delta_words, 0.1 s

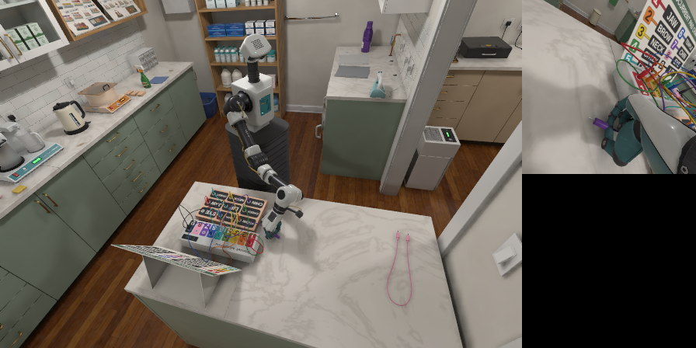R -35 1022 669, 0 100 0, -78 0 -63, 0, tips 17 38 105, 20 53 107, 7 43 65, -10 40 58, -21 40 53. Base. Camera 1898, -6 68 73, 100 9 0

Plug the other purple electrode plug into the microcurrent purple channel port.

R down 2 tipaway 0 open 1t502511495i501489494m500501499r500501499l500500499 B500500500
